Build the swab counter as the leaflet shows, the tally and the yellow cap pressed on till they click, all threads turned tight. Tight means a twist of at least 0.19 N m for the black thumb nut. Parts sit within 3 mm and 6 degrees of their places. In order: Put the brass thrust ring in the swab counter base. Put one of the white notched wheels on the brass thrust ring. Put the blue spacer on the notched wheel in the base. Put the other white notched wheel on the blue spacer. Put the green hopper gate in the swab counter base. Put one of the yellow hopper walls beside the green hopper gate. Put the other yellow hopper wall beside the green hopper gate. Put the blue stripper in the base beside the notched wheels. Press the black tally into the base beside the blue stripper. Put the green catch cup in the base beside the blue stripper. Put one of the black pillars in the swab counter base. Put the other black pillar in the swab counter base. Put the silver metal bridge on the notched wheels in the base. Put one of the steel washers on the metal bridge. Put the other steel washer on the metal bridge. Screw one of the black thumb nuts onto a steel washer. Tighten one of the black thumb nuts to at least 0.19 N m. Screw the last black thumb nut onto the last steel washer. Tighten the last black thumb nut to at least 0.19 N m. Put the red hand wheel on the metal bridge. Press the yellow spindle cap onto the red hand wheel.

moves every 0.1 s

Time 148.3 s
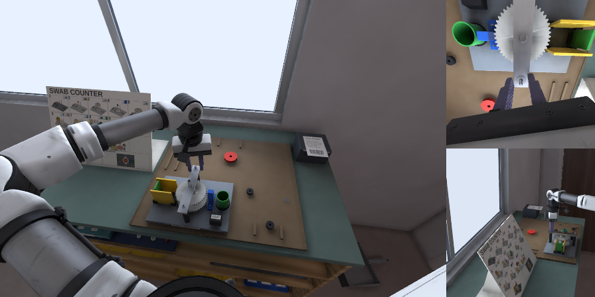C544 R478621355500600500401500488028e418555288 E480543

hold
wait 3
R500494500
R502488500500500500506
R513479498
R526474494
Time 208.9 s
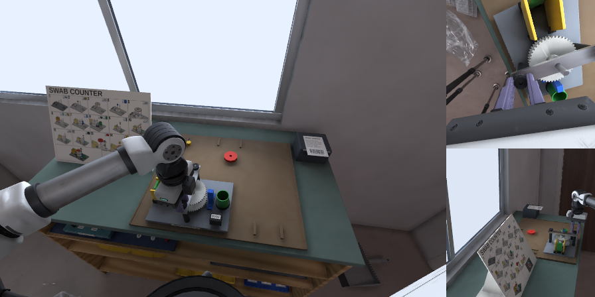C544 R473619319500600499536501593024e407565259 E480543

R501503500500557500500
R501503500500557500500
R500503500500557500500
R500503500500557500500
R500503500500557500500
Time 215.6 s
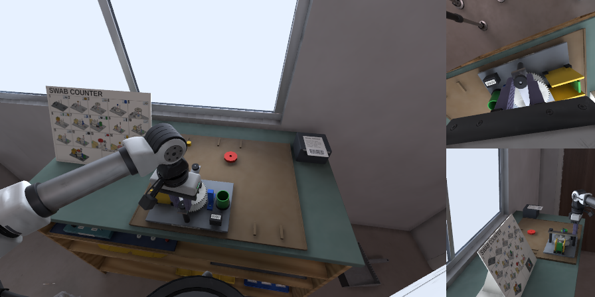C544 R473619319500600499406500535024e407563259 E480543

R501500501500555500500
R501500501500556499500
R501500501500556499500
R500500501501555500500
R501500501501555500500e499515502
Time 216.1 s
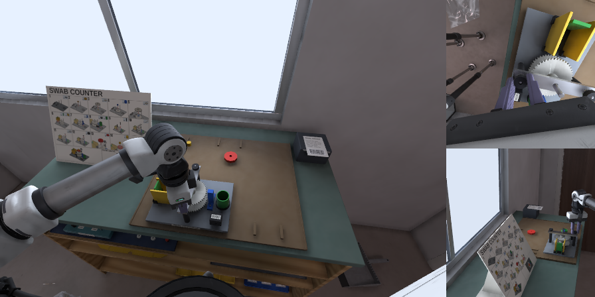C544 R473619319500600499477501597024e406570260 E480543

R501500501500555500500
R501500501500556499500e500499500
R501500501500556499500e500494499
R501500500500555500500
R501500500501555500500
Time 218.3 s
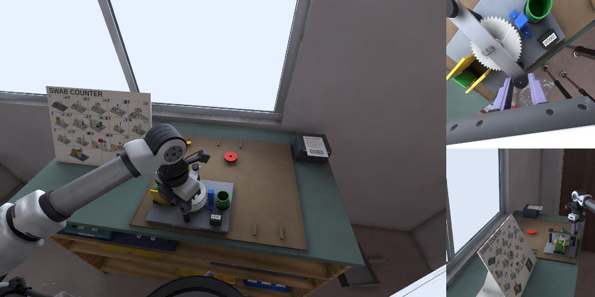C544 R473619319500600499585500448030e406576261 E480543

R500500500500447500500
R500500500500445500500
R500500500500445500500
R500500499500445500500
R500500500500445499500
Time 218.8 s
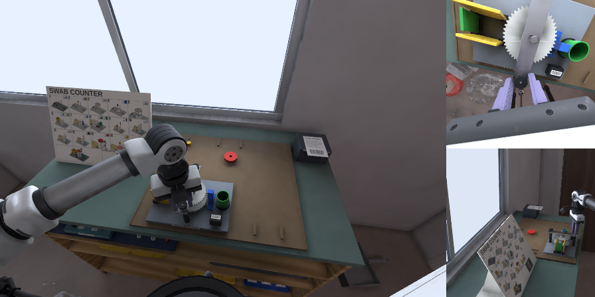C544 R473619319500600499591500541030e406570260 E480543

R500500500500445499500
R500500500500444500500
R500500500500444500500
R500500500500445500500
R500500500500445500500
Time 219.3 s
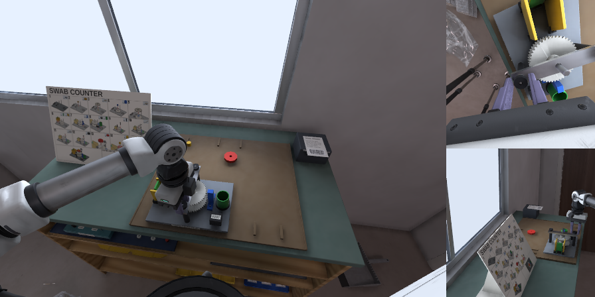C544 R473619319500600499517501599030e407563258 E480543

R500500500500445500500
R500500500500445500500
R500500500500445499500
R500499500500445499500
R500499500500444500500
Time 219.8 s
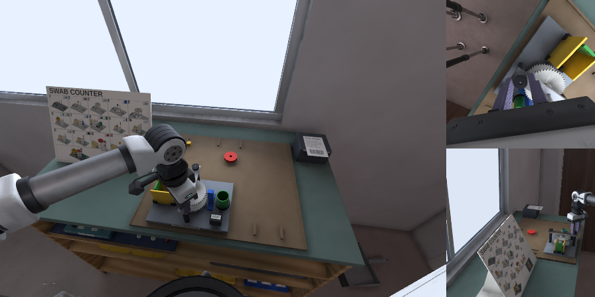C544 R473619319501600499428501569030e408554257 E480543

R500500500500444500500
R500500500500445500500
R500500500500445500500
R500500500500445500500e500499500
R500500500500445500500e499504500
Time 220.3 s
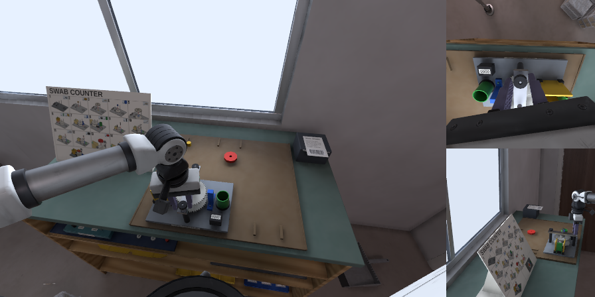C544 R473619319500600500402500479030e410547256 E480543

R500500500500445500500
R500500500500444500500e500500500
R500500500500444500500e499503501
R500500500500445499500e501499500
R500500500500445500500e499502500
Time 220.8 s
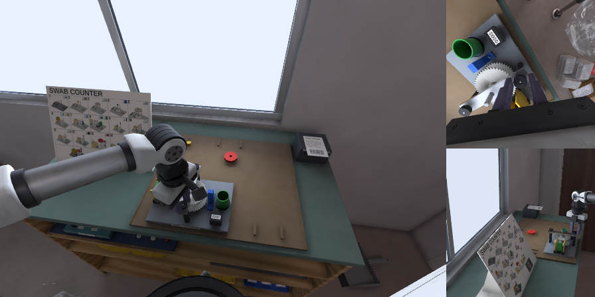C544 R473619319500600500463500407030e411546256 E480543

R500500500500445500500
R500500500500445500500e503491500
R499500500499448500500
R500500500499466500500
R500500500500486500500
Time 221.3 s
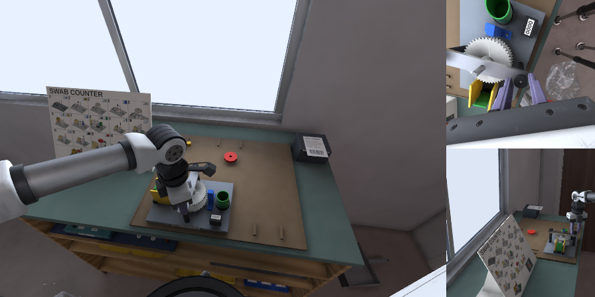C544 R473620319500600499540499408030e412543256 E480543

hold
R500500500500500500492
hold
hold
hold
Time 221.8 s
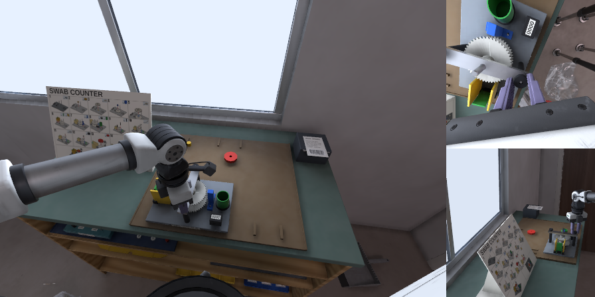C544 R473620319500600499540499408024e412542256 E480543

R500500500500501500492
R500500500
R500500500500504500500
R500500500500521500492
R500500500500541500500
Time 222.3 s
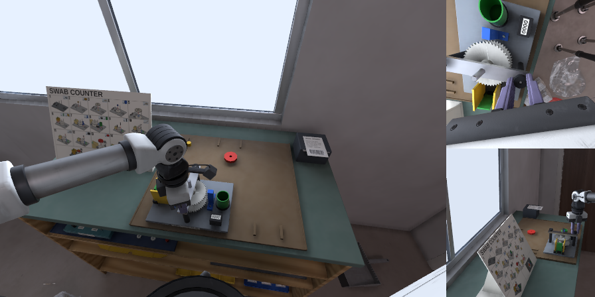C544 R473620319500600499521499402022e411544256 E480543

R500500500500553500500
R500500500501555500500e494521501
R500500500501555500500
R500500500500555500500
R500500500500556500500
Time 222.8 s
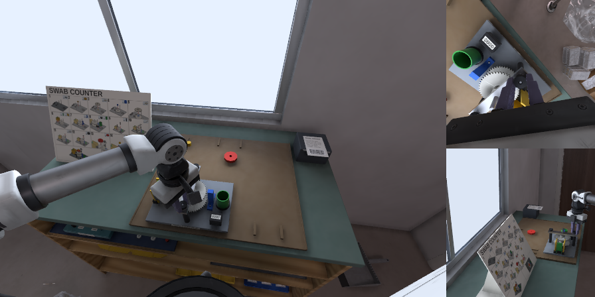C544 R473619319500600499431499427022e409552257 E480543

R500500500500556499500e495521501
R500500500500555499500
R500500499500555500500
R500500499501555500500
R500500499500555499500
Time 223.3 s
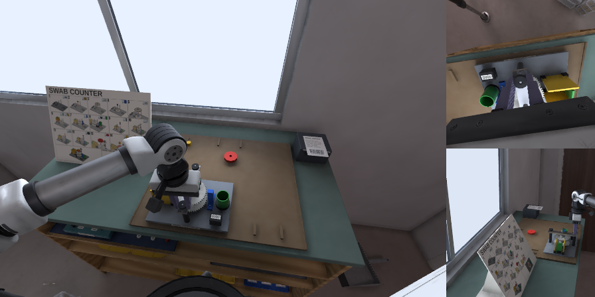C544 R473619319500600500401500516022e407561258 E480543

R500500499500555500500
R499500499500556500500e499517503
R499500499500556500500
R499500499500555500500
R499500500500555500500
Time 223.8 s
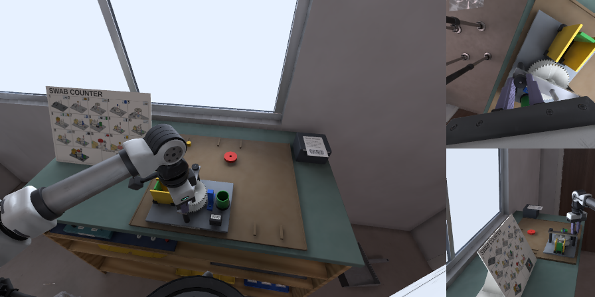C544 R473619319500600500458500591022e406569259 E480543

R499500500500555500500
R499500500500555500500
R499500500500555500500
R499500500500556500500e500496499
R499500500500556500500
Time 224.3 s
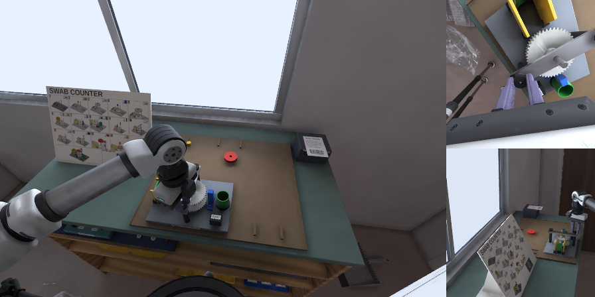C544 R474620319501600499552500585022e406573260 E480543

R499500500500555500500
R499500500500555501500
R499500500500555501500e500493500
R499500500500555500500e501488499
R499500501500555500500
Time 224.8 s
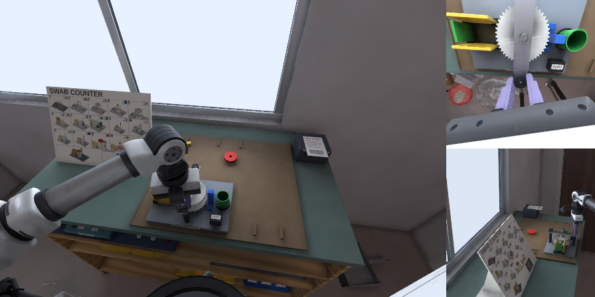C544 R473620319500600499600500505022e406572260 E480543

R499500501501556500500
R500500501501556500500
R500500500501552500500
R500500500501533500500
R500500500500514500500
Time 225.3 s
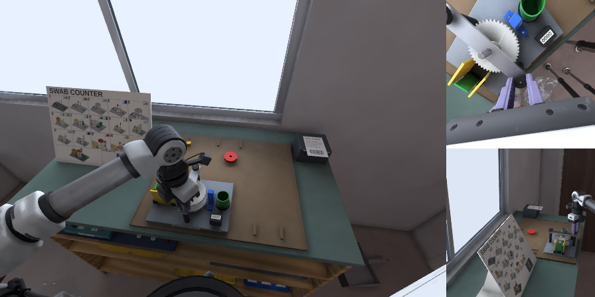C544 R473620319500600499574499433022e406576261 E480543

hold
hold
R500500500500500500510
R500500500500496500508
R500500500500478500500
R500500500500458500500
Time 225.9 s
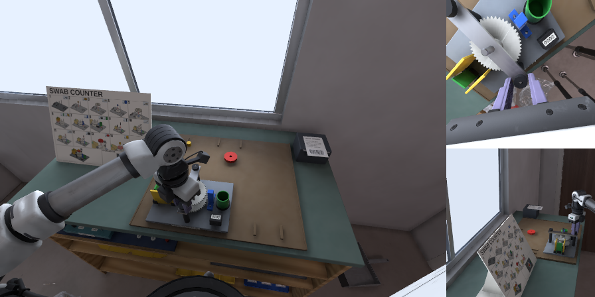C544 R473620319500600499585499448030e406575261 E480543

R500500500500447500500
R501500500500445500500
R500500500500445500500
R500500500500445500500
R500500500500444500500
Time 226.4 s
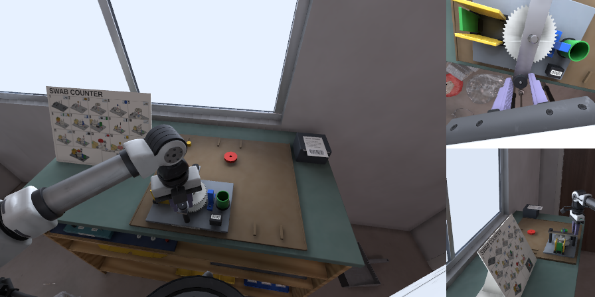C544 R473620319500600500591500541030e406569260 E480543

R500500500500444500500
R500500500500445500500
R500499500500445499500
R500499500500445499500
R500500500500444500500
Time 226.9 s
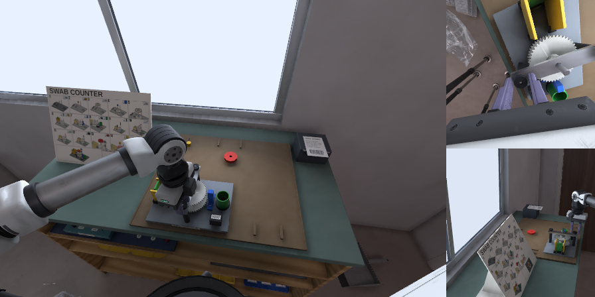C544 R474620319500600499517500599030e407562258 E480543

R500500500499444500500
R500500500500445500500
R500500500500445500500
R500500500500445500500
R500500501500444500500
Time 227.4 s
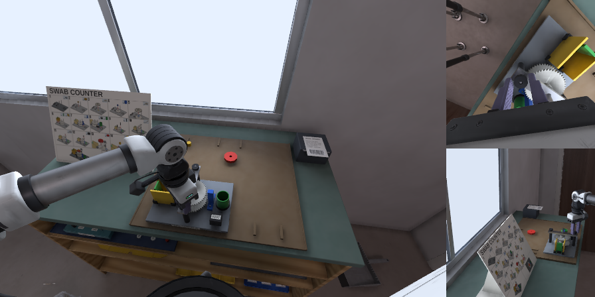C544 R473620319500600499428501569030e409553257 E480543

R500500500500444500500
R500500500500445500500
R500500500500445500500e503490498
R500500500500445500500e498505499
R500500500500445500500
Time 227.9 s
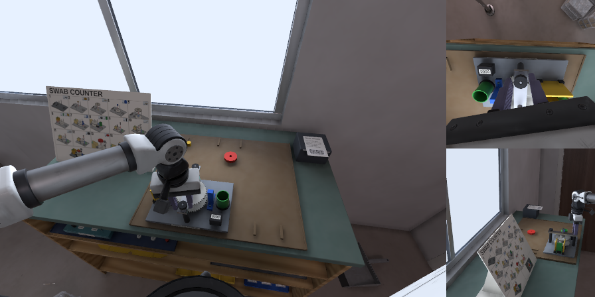C544 R474620319500600499402500479030e410548256 E480543

R500500500500445500500e501495499
R500500500500444500500e500501500
R500500500500444500500
R500500500500445500500e499503500
R500499500500445500500e499504501
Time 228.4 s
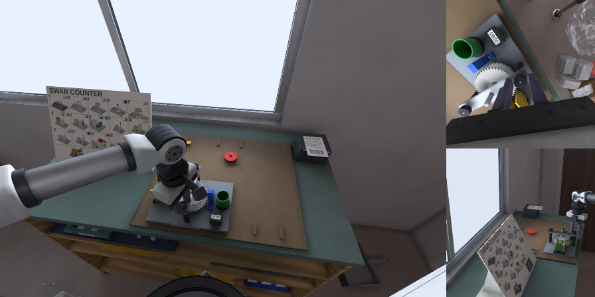C544 R473620319500600499463500407030e410547256 E480543

R500500500500445500500
R500500500500444500500
R500500500500448500500e507483499
R500500500500466500500
hold
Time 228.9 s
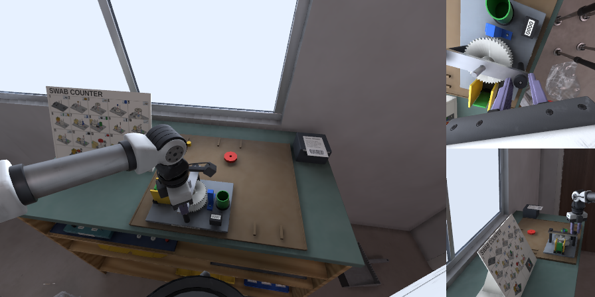C544 R473620319500600500540500408030e412542256 E480543

hold
R500500500500500500492
hold
hold
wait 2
R500500500500500500492
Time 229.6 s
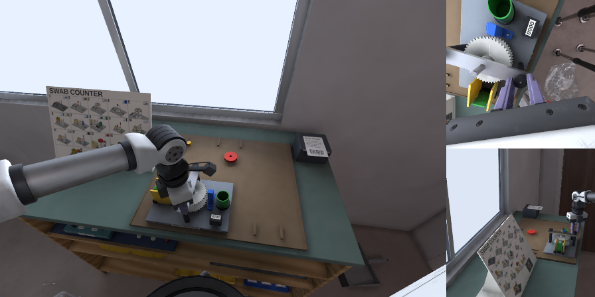C544 R473620319500600500541500409024e412542256 E480543

hold
hold
R500500500500504500500
R500500500500522500500
R501500500500542500500
R501500500500553500500
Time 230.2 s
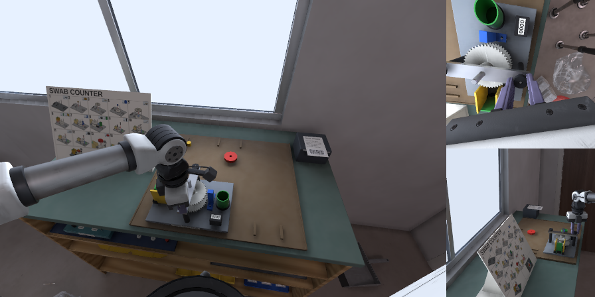C544 R473620319500600500513500401024e411545256 E480543

R500500500500555500500e494521503
R500500500500555500500
R500500500500555500500
R501500500500555500500
R501500500500555500500
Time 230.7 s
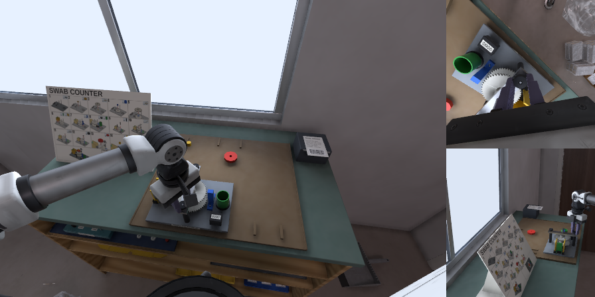C544 R473620319500600499425500434024e408554257 E480543

R500500500500556500500e496519503
R500500500500556500500
R500500500500555500500
R500500500500555500500
R500500500500555500500
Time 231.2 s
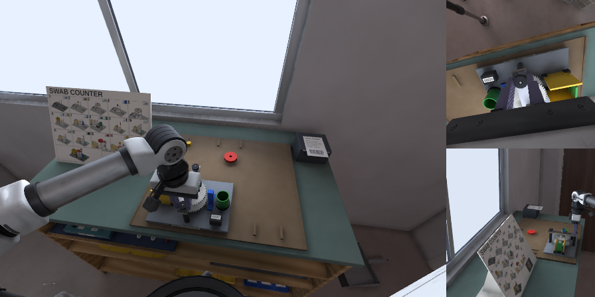C544 R473620319500600499403500525024e407562258 E480543

R500500500500556500500e498518503
R500500500500556500500
R500500500500555500500
R500500500500555500500
R500500500500555500500
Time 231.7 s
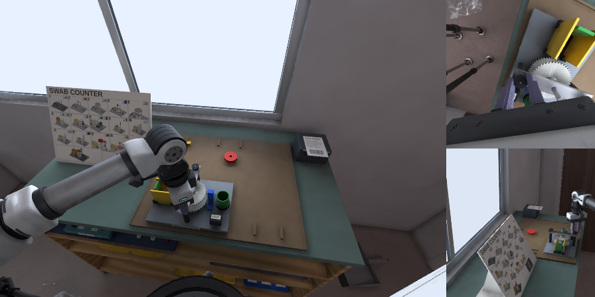C544 R474620319500600499458501591024e406570260 E480543

R500500500500555500500
R500500500500555500500
R500500500500556500500e499501499
R500500500500556500500e500494499
R500500500500556500500
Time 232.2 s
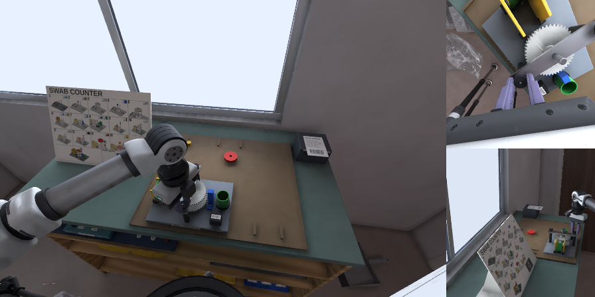C544 R474620319500600499560501580024e406572261 E480543

R500500500500555500500
R500500500500555500500e500505501
R500500500500555500500e500492498
R500500500500556500500
R500500500500556500500
